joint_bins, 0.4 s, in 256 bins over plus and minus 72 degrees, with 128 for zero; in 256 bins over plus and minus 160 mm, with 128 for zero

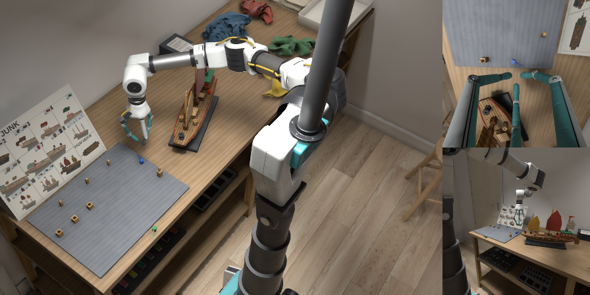R joints 70 22 -85 62 -106 79 -112, 612 -64 117, 0 0 -100, 88 -47 0, 23, tips 0 -18 199, 15 9 199, -16 9 200. Torso joints 522. Base. Camera -314 790 1524, 36 -54 -76, -80 -60 5

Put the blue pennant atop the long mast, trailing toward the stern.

122 122 126 120 125 121 122 33 128 128 128 128 128 128 128 128 128 128 128 128 128
